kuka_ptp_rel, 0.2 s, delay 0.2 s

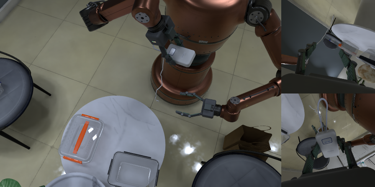R joints 90 52 -24 117 122 -101 16, 504 -36 560, -18 47 -87, -96 12 26, 67. L joints 29 56 -35 113 125 -42 -61, 520 60 173, 5 -97 -23, 95 12 -29, 94. Torso joints 183. Camera 1071 22 1293, -42 -15 -90, -37 93 1

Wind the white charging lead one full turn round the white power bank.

R: PTP_REL {A1 3.53, A2 -1.49, A3 0.12, A4 -3.76, A5 2.08, A6 -1.40, A7 0.07}
R: GRIP(55.4)
L: PTP_REL {A1 -0.27, A2 -4.14, A3 2.10, A4 -5.72, A5 1.93, A6 -7.00, A7 -8.73}
L: GRIP(90.6)
